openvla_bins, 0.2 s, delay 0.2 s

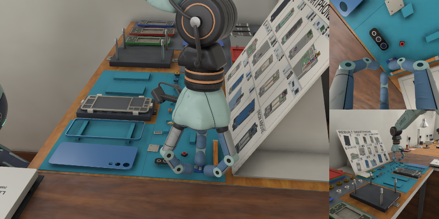R 57 103 628, -2 93 36, 93 -12 35, 22, tips 0 -19 133, 17 10 133, -16 10 132. Base. Camera 399, 0 -88 -47

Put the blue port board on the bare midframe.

128 131 130 128 128 128 41 128 128 128 128 128 128 128 128 128 128 128 128
